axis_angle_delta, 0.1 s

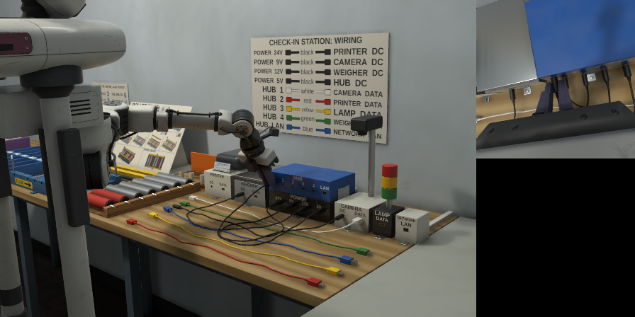R 875 19 99, 50 1 -87, -1 -100 -1, 12. Base. Camera -360 -1030 523, 71 67 -21, 68 -73 -4

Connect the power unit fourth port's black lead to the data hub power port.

position: -0.1 0.0 0.1; rotation: 0.31 -0.95 0.07 0.1; gripper: 2.7
base: 0.0 0.0 0.0
